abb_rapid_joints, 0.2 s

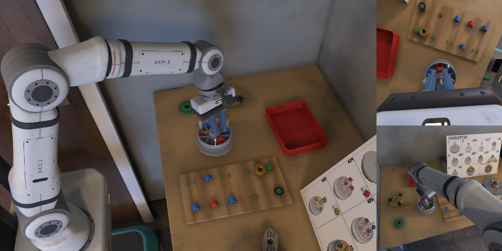R joints -21 17 99 -14 64 94, 546 137 105, 9 -20 -97, -92 -39 0, 16. Torso joints 330. Camera 435 -421 829, 3 63 -78, 98 -16 -9
MoveAbsJ [-21.3,16.8,99.4,-14.3,64.1,94.4], vmax, fine, tool0;
g_MoveTo 16.0;
Set_torso [330.0];

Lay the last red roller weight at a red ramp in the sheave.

MoveAbsJ [-19.6,13.2,101.4,-14.0,62.9,85.6], vmax, fine, tool0;
